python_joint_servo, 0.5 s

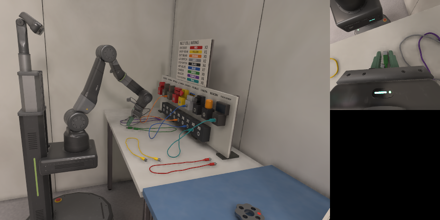R joints -14 32 94 14 81 -157, 392 69 858, -48 12 -87, 25 97 0, 22. Torso joints 346. Base. Camera 71 -1287 1328, 39 89 -25, 92 -38 7
arm.servo_j([-0.237, 0.556, 1.646, 0.239, 1.414, -2.746])
arm.gripper.move(0.022)
torso.move(0.346)
base.move(0.000, 0.000, 0.000)

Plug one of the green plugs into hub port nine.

arm.servo_j([-0.228, 0.607, 1.640, 0.236, 1.371, -2.763])
